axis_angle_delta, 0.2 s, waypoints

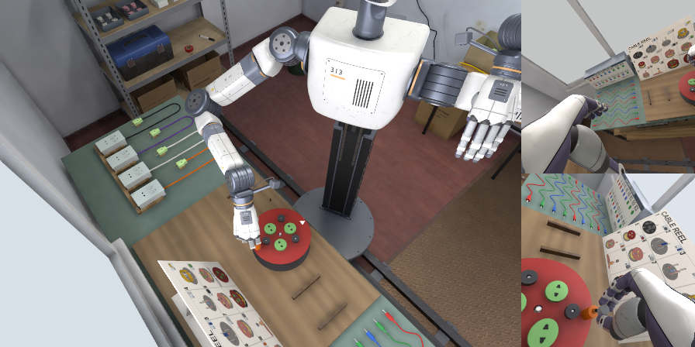R 524 -135 155, 0 -1 -100, 82 58 -1, 10, tips 15 32 124, 24 58 126, 7 56 125, -10 43 56, -22 42 51. L 250 301 568, 0 0 -100, -100 0 0, 96, tips 15 12 123, 21 -106 124, 4 -106 125, -13 -107 122, -28 -104 102. Base. Camera 908 164 1177, -49 -32 -81, -46 89 -7

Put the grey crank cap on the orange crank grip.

right position: -0.2 0.4 -0.5; rotation: 0.43 -0.18 0.89 1.2; gripper: 0.0; thumb: 0.1 1.0 -0.3; index: -0.1 -0.6 -0.2; middle: 0.0 -0.4 -0.1; ring: 0.0 0.0 0.0; little: 0.1 -0.1 0.1
left position: 0.0 -0.1 0.0
